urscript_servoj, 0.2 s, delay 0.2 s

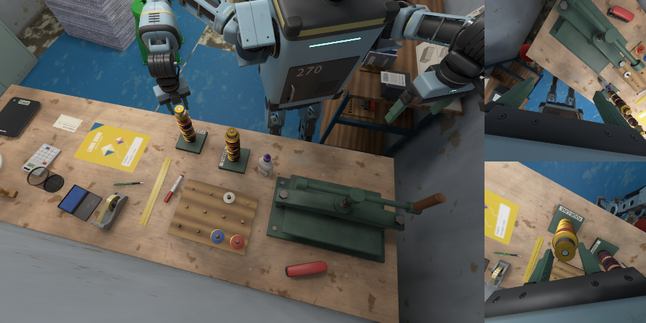R joints 68 140 -75 133 -77 73 161, 87 -548 249, 0 -1 -100, -23 97 -1, 46. L joints 121 14 -74 75 -71 116 -112, 427 61 496, 0 0 -100, 0 -100 0, 110. Torso joints 520. Base. Camera 693 -418 985, -42 7 -91, 20 98 -1
servoj([1.1945, 2.4513, -1.3025, 2.3295, -1.3395, 1.2716, 2.8035]) # right
rq_move(149) # right
servoj([2.1072, 0.2417, -1.2994, 1.3016, -1.2410, 2.0186, -1.9491]) # left
rq_move(0) # left
set_torso([0.520])
set_base([0.000, 0.000, 0.0000])

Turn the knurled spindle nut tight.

servoj([1.2671, 2.4429, -1.3185, 2.3269, -1.3545, 1.3258, 2.1304]) # right
servoj([2.1112, 0.2423, -1.2975, 1.3038, -1.2400, 2.0200, -1.9466]) # left
set_base([0.000, 0.000, 0.0001])
